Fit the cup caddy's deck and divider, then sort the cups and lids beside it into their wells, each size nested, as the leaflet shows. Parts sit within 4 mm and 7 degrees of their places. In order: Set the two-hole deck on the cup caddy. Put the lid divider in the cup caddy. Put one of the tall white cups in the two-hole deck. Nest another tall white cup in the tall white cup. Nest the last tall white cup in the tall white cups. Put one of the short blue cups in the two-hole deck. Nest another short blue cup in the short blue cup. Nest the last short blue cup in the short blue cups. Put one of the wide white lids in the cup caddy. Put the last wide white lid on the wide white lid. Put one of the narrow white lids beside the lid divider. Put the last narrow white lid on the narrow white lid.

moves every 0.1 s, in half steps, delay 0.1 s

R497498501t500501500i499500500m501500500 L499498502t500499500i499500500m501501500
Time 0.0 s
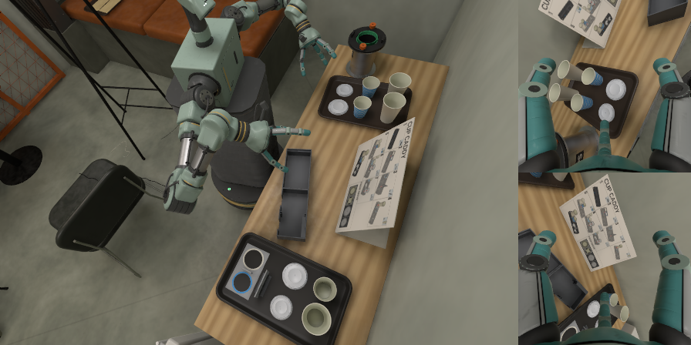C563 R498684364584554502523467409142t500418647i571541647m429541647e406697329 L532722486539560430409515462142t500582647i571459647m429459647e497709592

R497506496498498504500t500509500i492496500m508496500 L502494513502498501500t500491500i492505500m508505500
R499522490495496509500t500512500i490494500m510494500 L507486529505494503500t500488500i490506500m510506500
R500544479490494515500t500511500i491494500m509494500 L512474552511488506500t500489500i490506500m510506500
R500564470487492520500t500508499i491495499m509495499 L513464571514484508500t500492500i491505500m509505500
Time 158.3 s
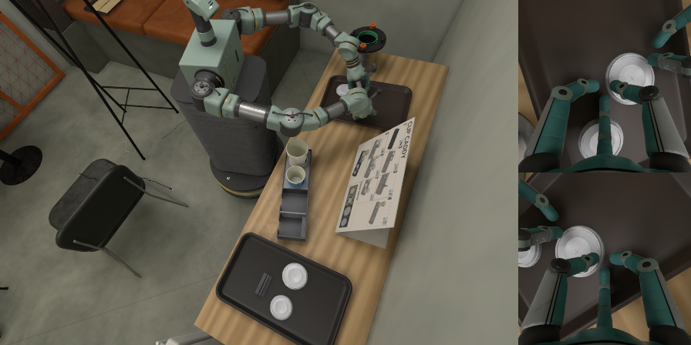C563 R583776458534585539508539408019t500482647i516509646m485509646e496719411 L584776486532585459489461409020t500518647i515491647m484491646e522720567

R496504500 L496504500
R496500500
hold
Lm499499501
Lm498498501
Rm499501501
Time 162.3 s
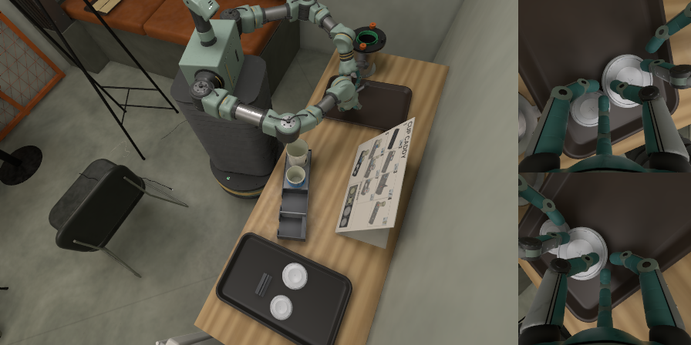C563 R566769466530589536490540409021t500482647i516509646m484511647e493715401 L569769490517590459481462409020t500518647i516491647m486490647e521714573

R423498528505518516500 L439498512502520517500m499510498
R428500527505518516500m500489498 L442500509502518517500m498510498
R434502525506516515500 L447502510500518516500
R445504522504514514500m501489497 L453504506501516514500m498511498
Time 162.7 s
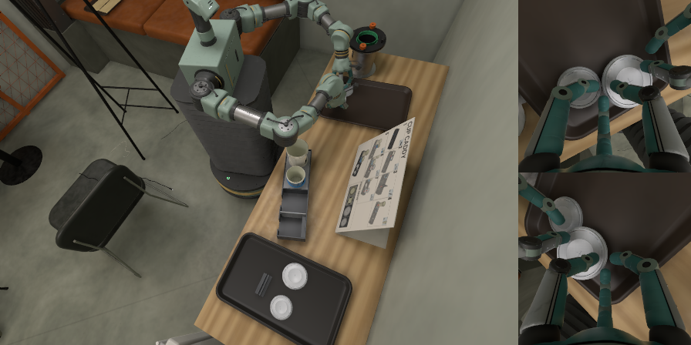C563 R552770470524591534475540412021t500482647i516509646m484511647e491714397 L559770493503592460475462411020t500518647i516491647m485490646e520713576

R453504520503512511500m501488497 L459506505500514512500m498511499
R461504517504510509500 L464506503501510510500
R466506516503508506500 L469508503500508509500
R472508514503506504500m500488497 L472510501m498512498
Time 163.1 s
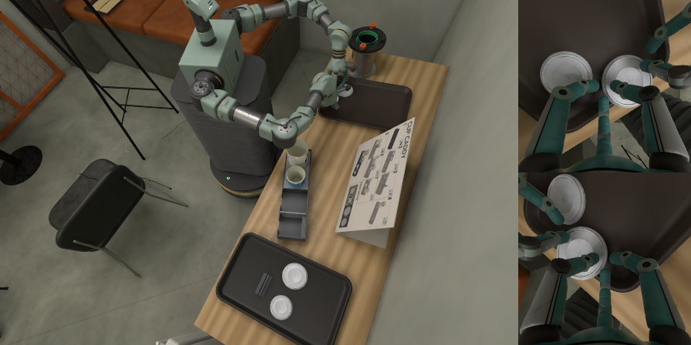C563 R544771473520592534466539414020t500482647i516509646m485510647e490715396 L553771495494592461470461413021t500518647i516491647m484489647e519713578

R478510511 L477512501
R485508503 L486508504m499513498
R489502494m499488498 L493502508
R492496486 L500496512
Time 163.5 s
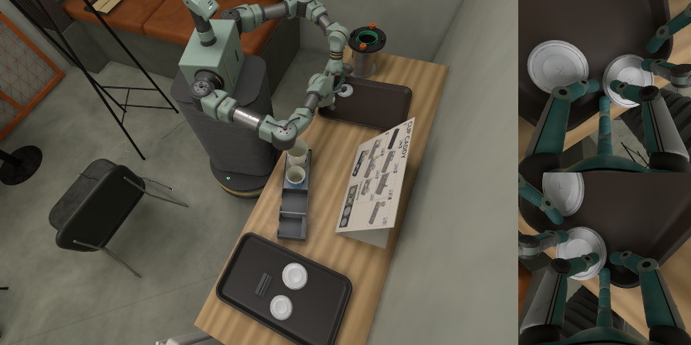C563 R540774473520592534464539415019t500482647i516509646m485507646e489717395 L550774497491592461469461413020t500518647i516491647m483493647e518715580

R491492484t500495500i504503500m495494499 L502492517
R486486488499504497500t500487500i511507501m486501500 L501482523m500507498
R480480496495508493500t500488500i510506500m484505500 L495474529m501502499
R471472502491512488500m492512502 L489460540498500495500m501493501
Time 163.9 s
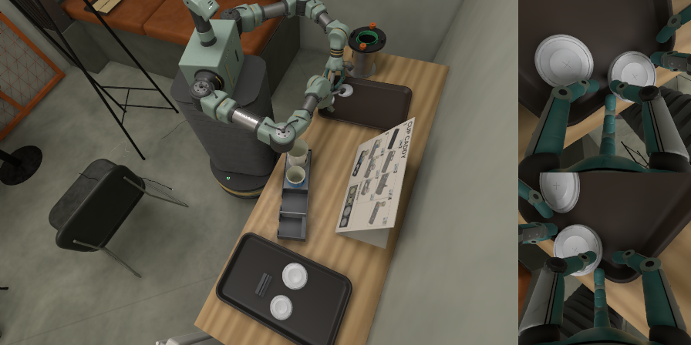C563 R538772471522592533463539416037t500472647i523513647m475503645e488716392 L550772501491592461470460413020t500518647i516491647m483502645e517713584

R464466508487516482500m498511502 L484448550495500488500m501491502
R463470518483520477500m502509501 L483442557492500477500m501491501
R463478530481524476500 L482444554489500471500
R467488543480524475500m501502500 L486450547488500468500m500497500
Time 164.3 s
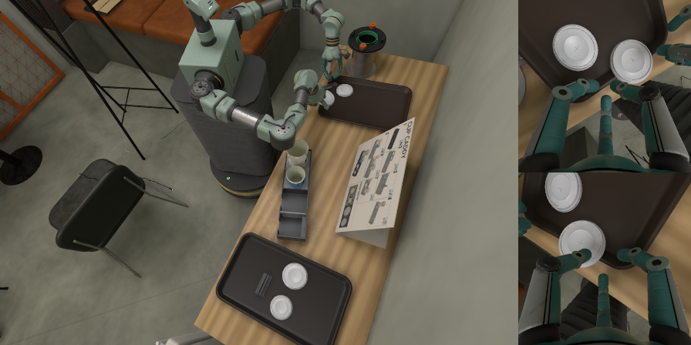C563 R533767473535591522459536416044t500469647i526515646m473514646e488712392 L548764509500591458466460415019t500518647i516491647m484493646e513710593

R473496549480526473500 L488458539490500472500
R476502553479526472500 L489468528492500477500
R481506551480526473500e544456620 L492476518494500485500
R488510546482522474500e535452622 L495486509498502492500
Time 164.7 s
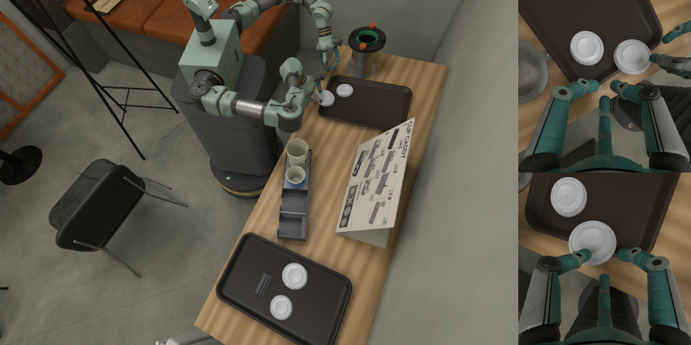C563 R529767481552586504451533419045t500469647i526515646m474515646e496706407 L547757516515586452459461417020t500518647i516491647m484491646e504709605

R498514540485520478500e525462616 L496492503
R501516530488516484500e515480593
R502514522491510491500e508488568 L496496498500500500500
R501506510494506494500
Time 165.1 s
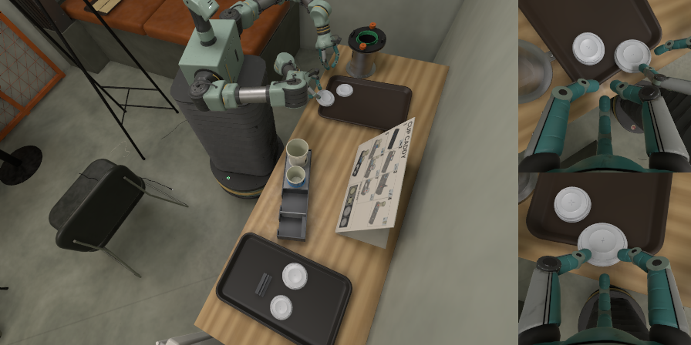C563 R529770488562578489446532422045t500469647i526515646m474515646e502699428 L547756517517586451458462418020t500518647i516491647m484491646e502709607

hold
hold
hold
R498498499
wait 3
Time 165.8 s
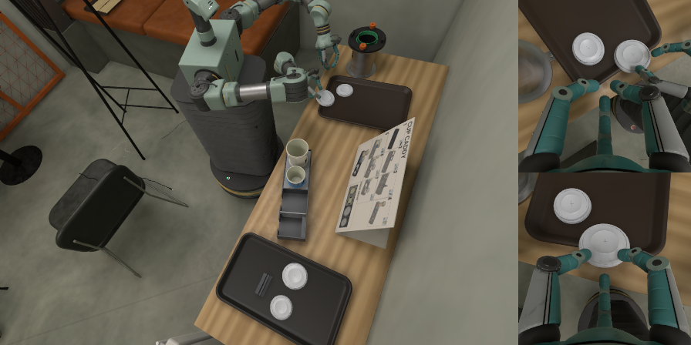C563 R530771489563577487445531423045t500469647i526515646m474515646e502697433 L547755517517586451458461418020t500518647i516491647m484491646e502709607

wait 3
R499498497
hold
hold
R496498498
hold
R498500499e502496501 Le500496500
R506504497501498498500e501498498
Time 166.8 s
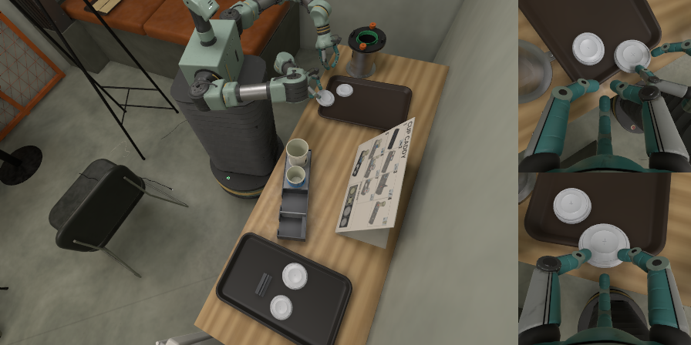C563 R530771489563577487445531423045t500469647i526515646m474515646e502697433 L547755517517586451458461418020t500518647i516491647m484491646e502709607

R515510494e500502496
R523514492503498499500e500508488
R527508492e499502490
R527498492e499492490
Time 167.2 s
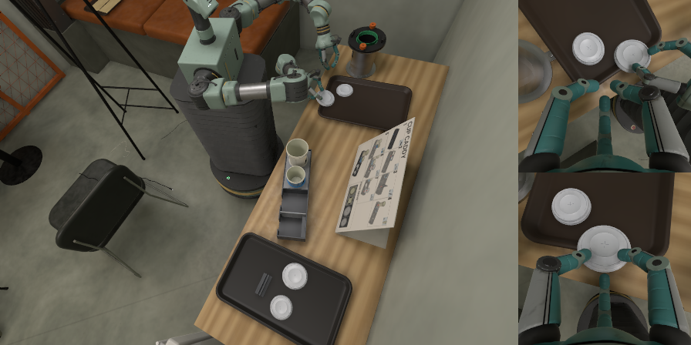C563 R532773488563577488446532422045t500469647i526515646m474515646e502697433 L547756517517586451458461418020t500518647i516491647m484491646e502708607

R522498494e499492497
R514488496e499484502
R505482498t500505500i497498500m504498500e499478502
R500478500t500512500i490494500m510494500e498472508
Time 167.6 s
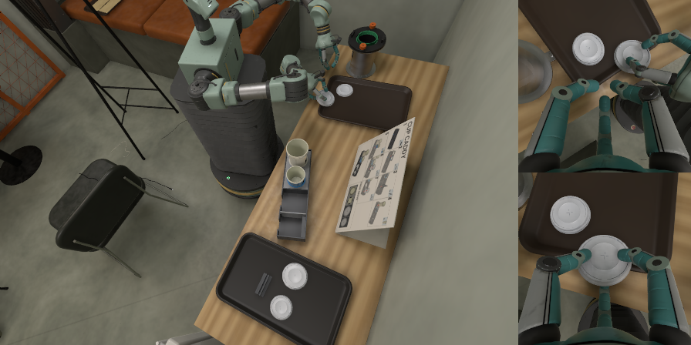C563 R537773487563577488446533422045t500469647i526515646m474515646e502695432 L547755517517586451458461418020t500518647i516491647m484491646e502708607

R498478499t500512500m510494500e497472505
R501478498t500506500i490495500m509495500e497474505
R504480497t500505500i496498500e497478501
R505482496t500502499i499499499m502499499
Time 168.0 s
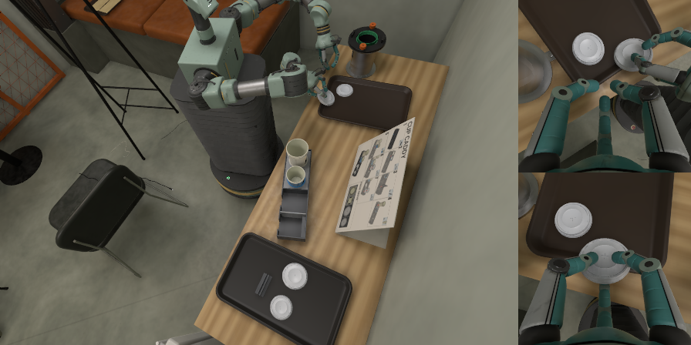C563 R538769487563577488446533422022t500481647i516509647m484509647e501688433 L547755517517586451458461418020t500518647i516491647m484491646e502708607

R505484496t500507498i495497497m506497497
R504486497t500502499i498498499m503499499
R504488497t500505498i493496497m507496497
R504492497t500507496i490494495m510494495
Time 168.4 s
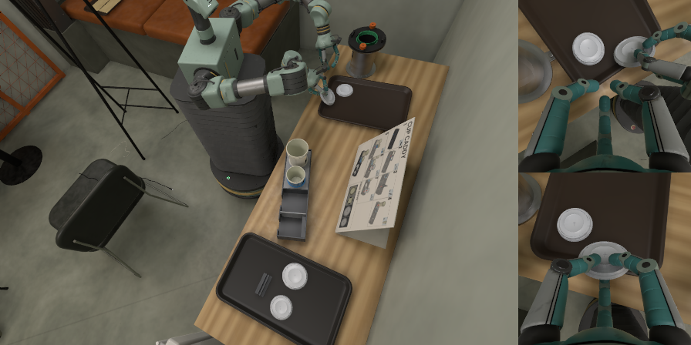C563 R539767487563577488446533422012t500486645i513507645m488507645e501687433 L547756517517586451458461418020t500518647i516491647m484491646e502708607

Rt500498501i502501502m498501502
Rt500499501i501501501m501500500
R498496499t500502499i497501499m505497497
Rt500509496i490495494m511493493
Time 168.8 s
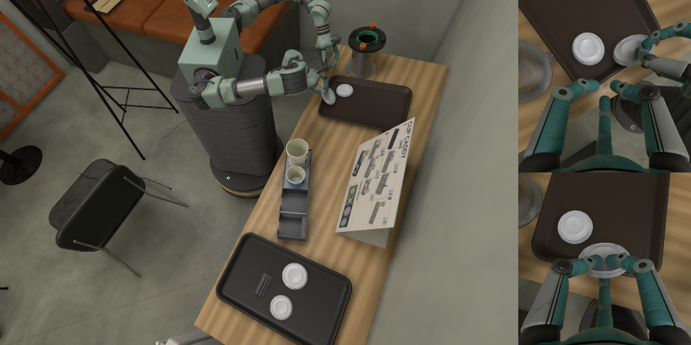C563 R540766487563577488446533422010t500486645i511506645m489507645e501686432 L547755517517586451458461418020t500518647i516491647m484491646e502708607

hold
Rt500506498i492496496m510494495
Ri494500498m511494494
hold
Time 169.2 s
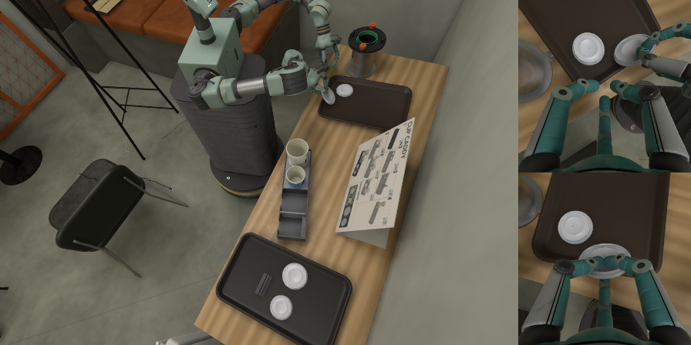C563 R540766487563577488446533422003t500491644i508502642m491506644e501686432 L547755517517586451458461418020t500518647i516491647m484491646e502708607

Rt500505498i493500498m511493494
R498498499
hold
Ri493501497m512492493
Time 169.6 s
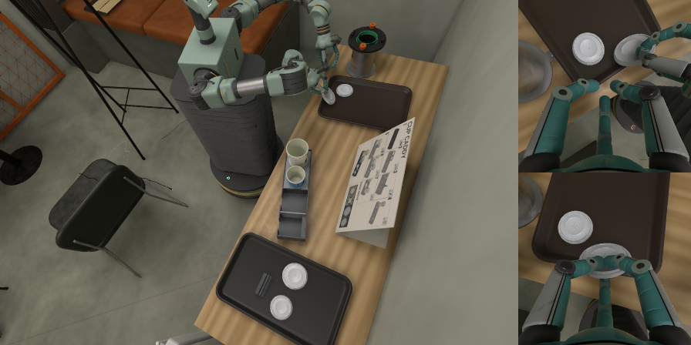C563 R540766487563577488446533422002t500491644i507502643m491506645e501686432 L547755517517586451458461418020t500518647i516491647m484491646e502708607

hold
hold
R498482499
R498464499
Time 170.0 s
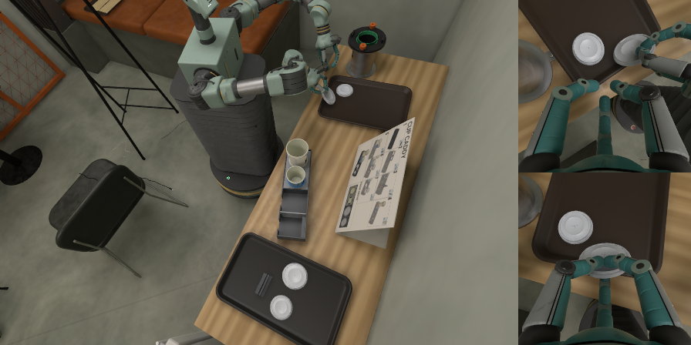C563 R540766487563577488446533422002t500491644i507502643m491506645e501686432 L547755517517586451458461418020t500518647i516491647m484491646e502708607

R497446496i492502497m512492492
R496436495
R496420491
R493406487500498500500
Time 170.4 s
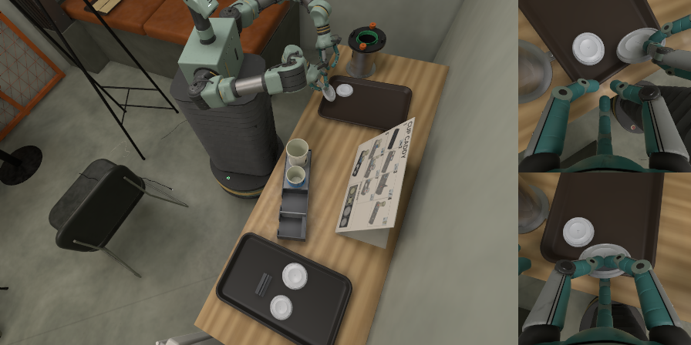C563 R540757487563577488446533422002t500491644i507503643m491506645e499678430 L547755517517586451458461418020t500518647i516491647m484491646e502708607

R491392479
R487384470i492503497
R482390449
R473406428497498501500
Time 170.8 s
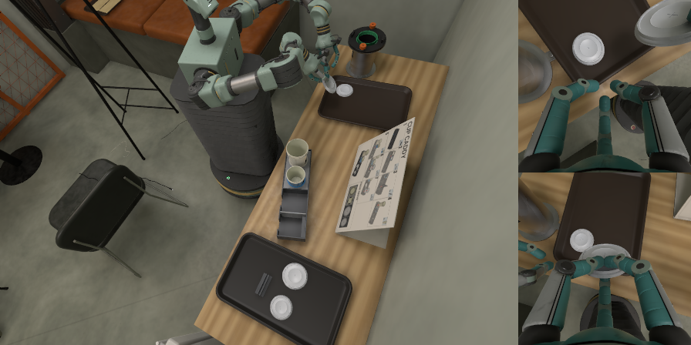C563 R539740483563576489447533422002t500491644i507503643m491506645e495668425 L547755517517586451458461418020t500518647i516491647m484491646e502708607

R467434406
R462460390
R460482382t499504498i493504498m511491492
R457492378500500500500
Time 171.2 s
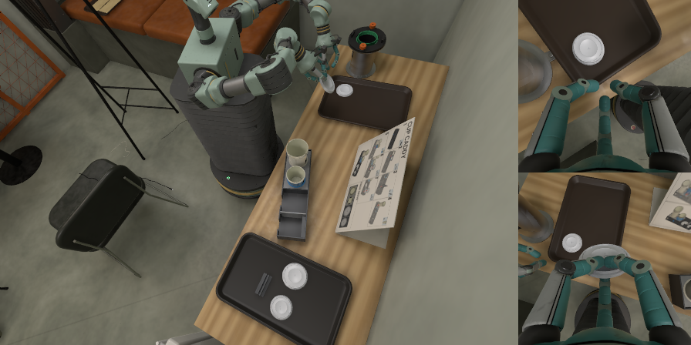C563 R533727468563577489448532421002t500491644i507503643m491506645e485659409 L547755517517586451458461418020t500518647i516491647m484491646e502708607

R456498380
R457498378 L498498499
R461498380499498502500t500505497i493497496m511494494
R466496379
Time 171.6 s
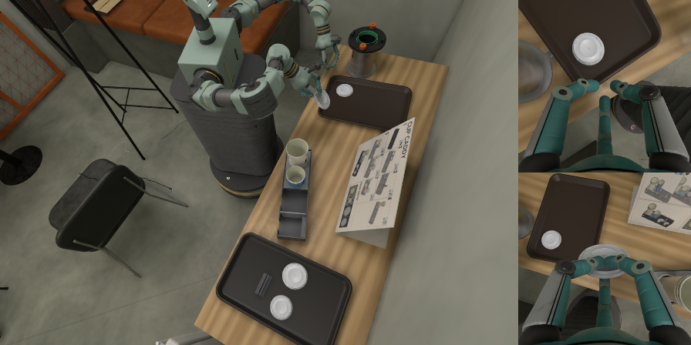C563 R526726446563577489448532421003t500491644i507503643m490506645e473660387 L547756517517586451458461418020t500518647i516491647m484491646e502708607

R472494377e394530398
R475492375498500499500e387534406
R472492373e381542414
R465494373e375552420
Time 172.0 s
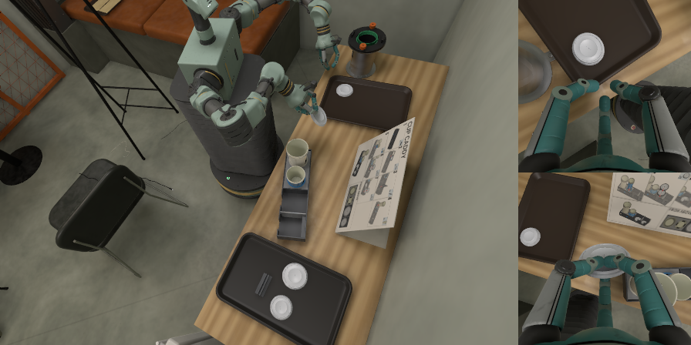C563 R521725424563577490449532420002t500491644i507502643m491506645e453665368 L547756517517586451458461418020t500518647i516491647m484491646e502708607

R454498376499500502500e373558432
R447500380497498501500
R442502386
R442504390i492499497m510492494
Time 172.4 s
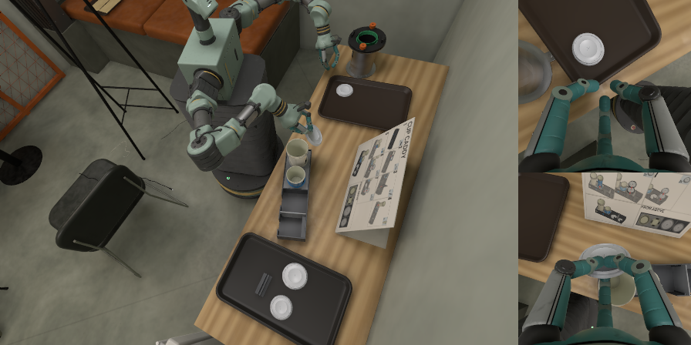C563 R513725401563577490449531420002t500491644i507502643m491506645e429676355 L547756517517586451458461418020t500518647i516491647m484491646e502708607

R446502390
R454500385
R457500383
R458504381499498502500
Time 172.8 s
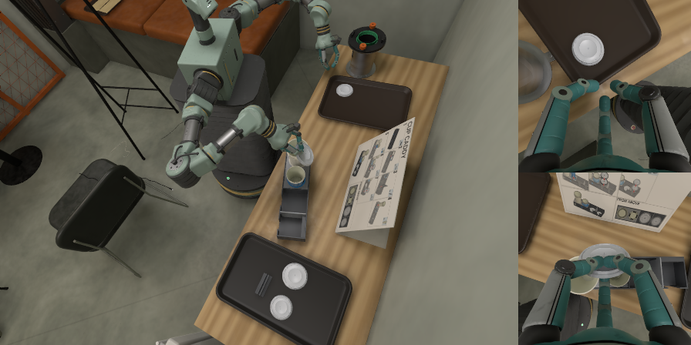C563 R502726378564577490450531419002t500491644i507502643m490505645e403696350 L547755517517586451458461418020t500518647i516491647m484491646e502708607

R459514384
R460530391497498501500
R467556411i493500496e452562512
R477578435
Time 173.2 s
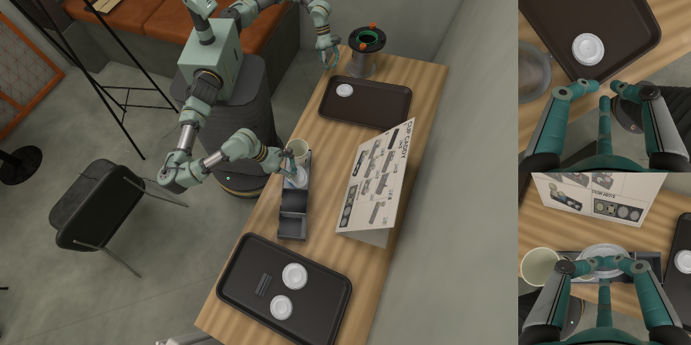C563 R495730357563577491451530418002t500491644i507502643m490505645e391708352 L547756517517586451458461418020t500518647i516491647m484491646e502708607

R485584460
R491578479
R494562490
R495544497
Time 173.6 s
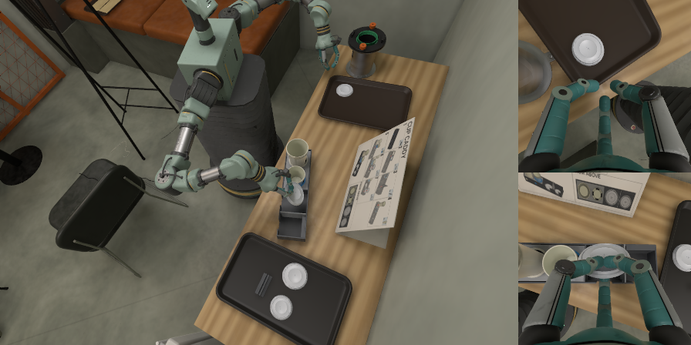C563 R493744349563577490451530418002t500491644i507502643m490505645e387714353 L547756516517586451458461418020t500518647i516491647m484491646e502708607

R496524500e493496501
R496508503500498500500
hold
R499496502i492501497m511493493
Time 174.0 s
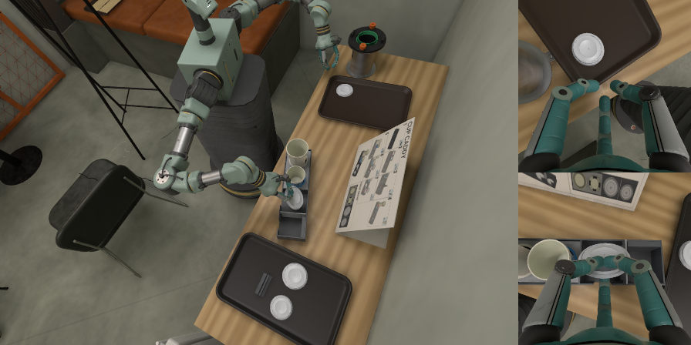C563 R492750349563577490451530418002t500491644i507502643m490505645e385714354 L547756516517586451458461418020t500518647i516491647m484491646e502708607

hold
hold
hold
hold
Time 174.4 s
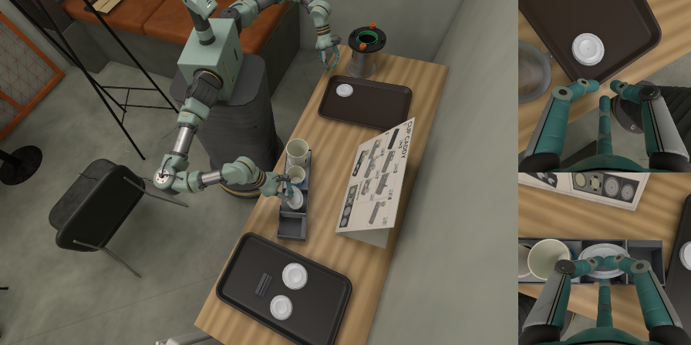C563 R492750349563577491451530418002t500491644i507502643m490505645e385714354 L547756516517586451458461418020t500518647i516491647m484491646e502708607

hold
R500496504
hold
R500496504
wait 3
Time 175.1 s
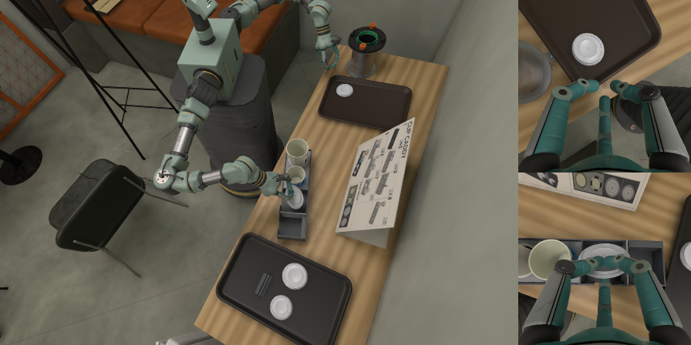C563 R493750349563577491451530418002t500491644i507502643m490505645e385714354 L547756517517586451458461418020t500518647i516491647m484491646e502708607

R496512503
R495526504499500497500e495496502
R495538504e493488501
R496540503e494482499
R496540503e501488498
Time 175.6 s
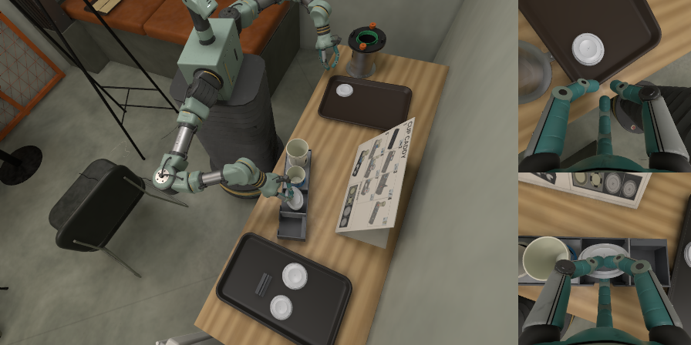C563 R492754349564576490452530418002t500491644i507502643m490505645e384713354 L547755516517586451458461418020t500518647i516491647m484491646e502708607

R497538501e504490497
R497534501t500504498i492502496m511492493e508494498
R496530503i494500498m508494495e506488497
R496524503t500501499i498500499m503498498
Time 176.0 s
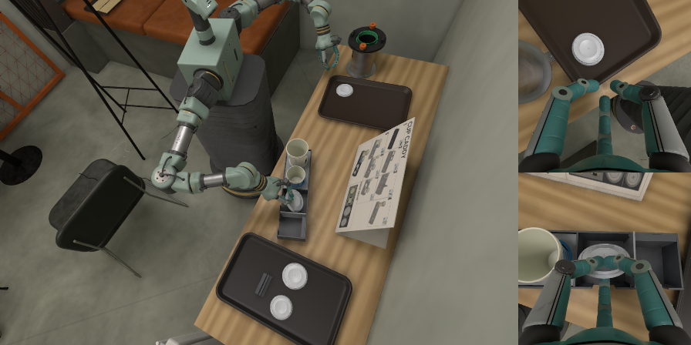C563 R492762349564576490452530418002t500491644i507503643m490505645e384712354 L547756517517586451458461418020t500518647i516491647m484491646e502708607

R495518504498500499500t500499500i501500500m499500500
R495514504496500498500t500498500i502501500m498501500
R493514505496498498500t500497500i503502500m498502500
R494514503496498500500t500496500i504503500m497502500
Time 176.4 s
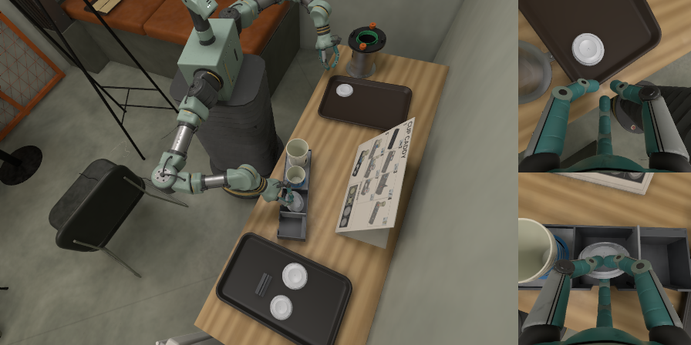C563 R492767350564576489452529417006t500489644i508503643m488507646e384711354 L547755516517586451458461418020t500518647i516491647m484491646e502708607

R494514503496498500500t500486501i513509502m489507500
R492514502t500483502i516510503m487508501e501490498
R489512503t500485502i514509503m488507501e498490499
R489508503498500499500e498488499
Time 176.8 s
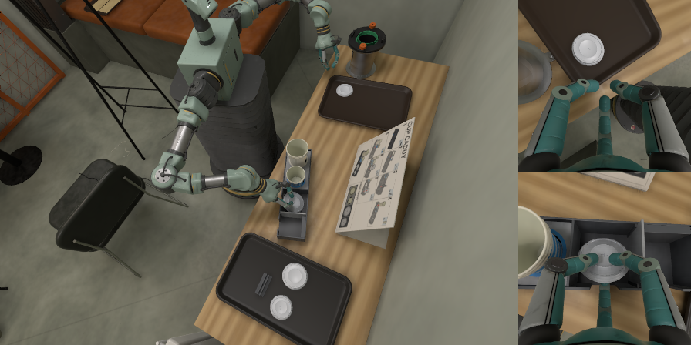C563 R490770350565575489453528416033t500475646i521511645m478513646e383710354 L547755516517586451458461418020t500518647i516491647m484491646e502708607

R489506503i504503501
R489506503
R487506502t500499500
R485506503i501501500
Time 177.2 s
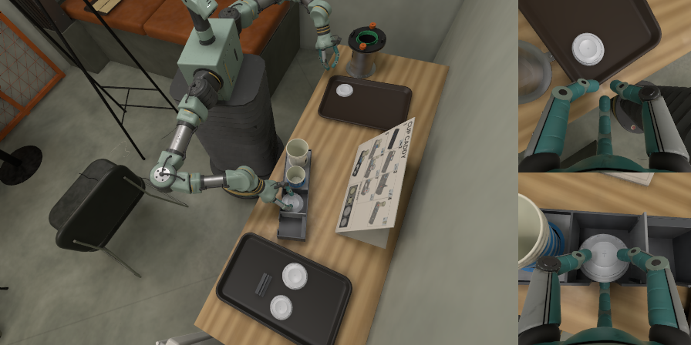C563 R489772350565575488453527416044t500470646i526515647m473516647e382709354 L547756517517586451458461418020t500518647i516491647m484491646e502708607

R483504502
R482500504
R484498505
R484498505
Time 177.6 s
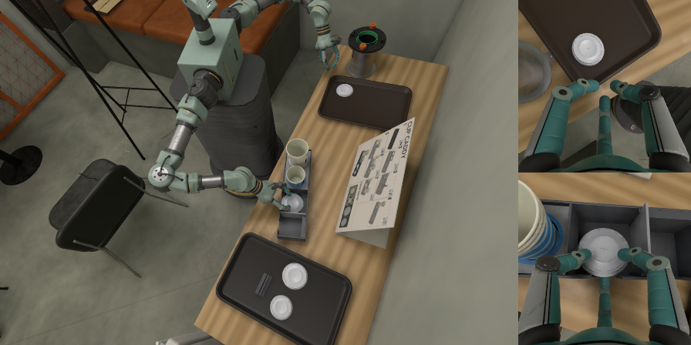C563 R486773351565575488453527416046t500469646i527515647m473516647e379710355 L547756516517586451458461418020t500518647i516491647m484491646e502708607

R485500503
R487500502
hold
hold
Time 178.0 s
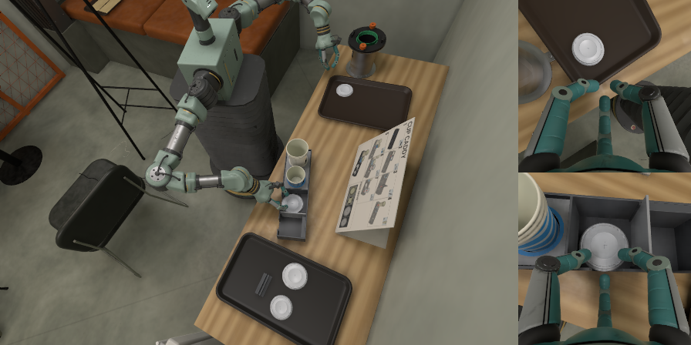C563 R484773351565575488453527416046t500469646i527515647m473516647e377711356 L547756517517586451458461418020t500518647i516491647m484491646e502708607

R499496502
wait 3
R504498502
R510498503
R512498502
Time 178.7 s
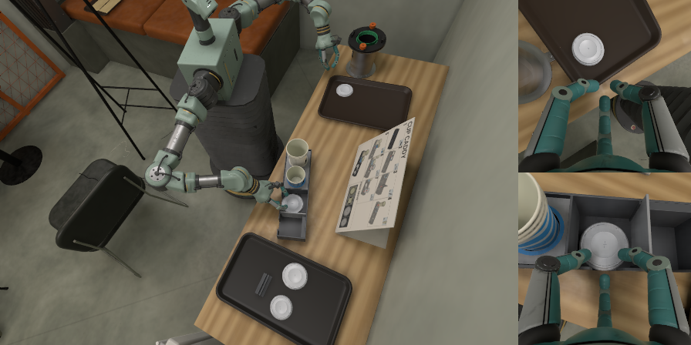C563 R484773351565575488453527416046t500469646i527515647m473516647e378710356 L547756516517586451458461418020t500518647i516491647m484491646e502708607

R512498500
R511498497
R511496497
hold
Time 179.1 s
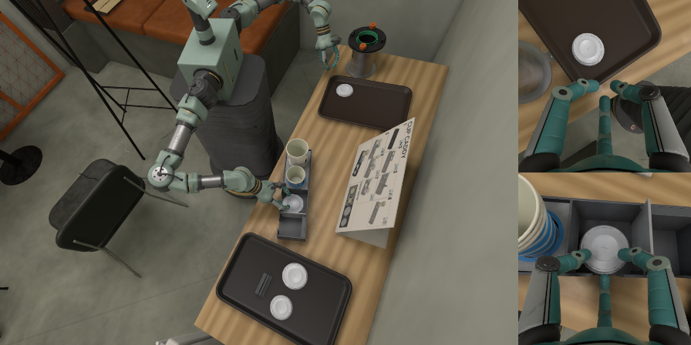C563 R486774351565575488453527416046t500469646i527515647m473516647e380710355 L547756516517586451458461418020t500518647i516491647m484491646e502708607

hold
hold
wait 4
R495484502502500501500 L501496482502504496500
R492466502 L504492463504510493500
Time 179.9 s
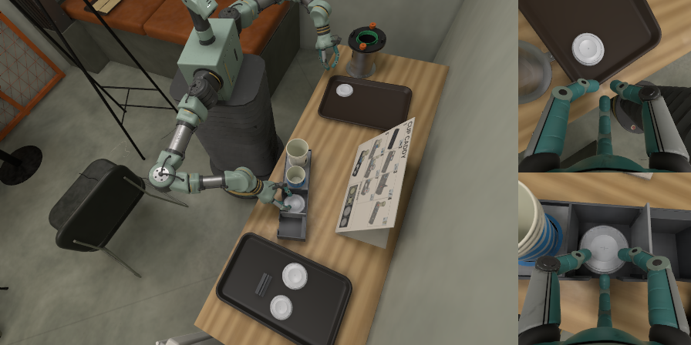C563 R487773350565575488453527416046t500469646i527515647m473516646e381710354 L547756517517586451458461418020t500518647i516491647m484491646e502708607

R490448501 L508488440509518489500
R492434502t500504500i496498500m503498500 L511486426510522485500
R497412505501496503500t500511500i489494500m510494500 L513484407512526482500
R508398511503492504500t500511500m510494500e509494496 L515484394516530479500
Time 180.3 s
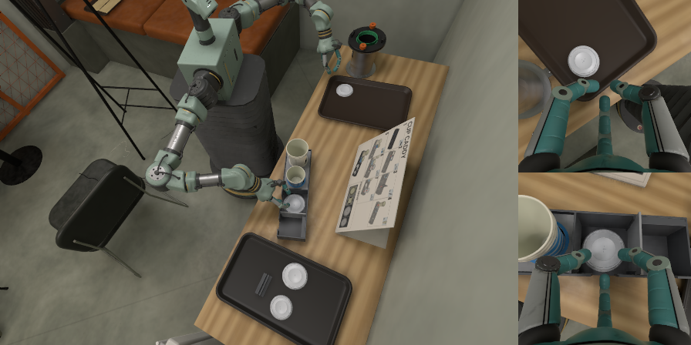C563 R486766350565576489453528416045t500470646i527515647m474515646e378709355 L548754507517587453448468421020t500518647i516491647m484491646e509707599

R538404530504486505500t500501500i497499499m502499499 L518482384517532477500
R570424548508484507500t500505498i493496497m507496497 L519482383517534477500
R594450561507482508500t500501500i498499500m502499500 L519480383515534476500
R603466566507484508500t500506498i493496498m507496498 L518482384515534476500
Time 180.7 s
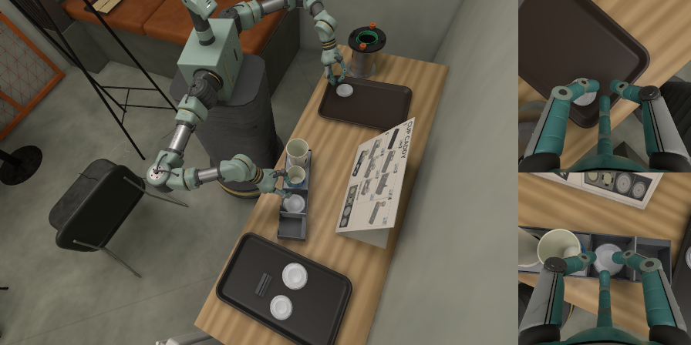C563 R492750355563578495458529414028t500477646i518511646m481511646e385707353 L551752487520589459430483430020t500518647i516491647m484491646e519702579

R605474571505486507500t500508497i490494496m509494496 L515482385515532476500
R605476571506486506500t500501501i500500501m500500501 L515480385517532477500
R605478571506486506500t500499501i500500501m500500501e632456502 L515480385516532475500
R605478571506486506500t500502500i497498499m503498499 L514480387515532476500
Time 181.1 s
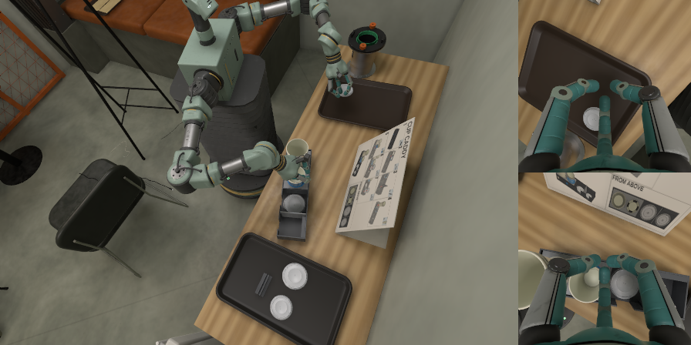C563 R511745367559581504465530411010t500485644i510506643m489506643e408700349 L555749465524590463416501446020t500518647i516491647m484491646e525696556

R605478571504486505500t500499501i504502501m497502501 L514482396514530478500
R605478571506486506500m497502502 L513484409512526482500
R605478571506488506500 L510486432510520485500
R605478571506488506500 L505490453506514489500
